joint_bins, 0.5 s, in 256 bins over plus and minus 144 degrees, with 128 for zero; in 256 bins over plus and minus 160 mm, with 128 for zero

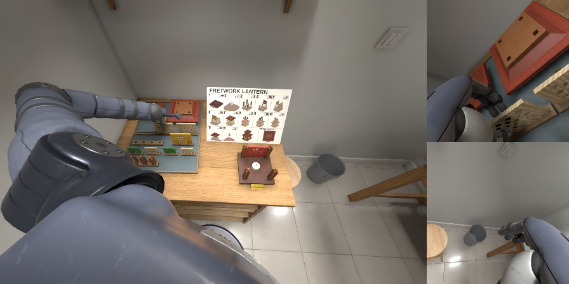R joints -20 132 28 111 101 -50 46, 530 -289 531, 0 0 -100, 100 0 0, 96, tips 15 -12 123, 21 106 124, 4 106 125, -13 107 122, -28 104 102. L joints 29 79 -70 90 24 -46 85, 415 591 102, -12 16 -98, -79 -61 0, 21, tips 15 -29 124, 24 -65 125, 7 -65 125, -10 -40 66, -22 -39 60. Torso joints 898. Base. Head 35 56. Camera 109 41 767, 46 32 -83, 58 -82 0

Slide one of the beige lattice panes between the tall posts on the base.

128 128 128 128 128 128 128 255 128 128 128 128 128 128 128 128 128 128 128 128 128 128 128 128 128 128 128 128 128 128 33 128 124 128 128 131 128 128 131 128 128 128 128 128 128 128 128 128 128 128 128 128
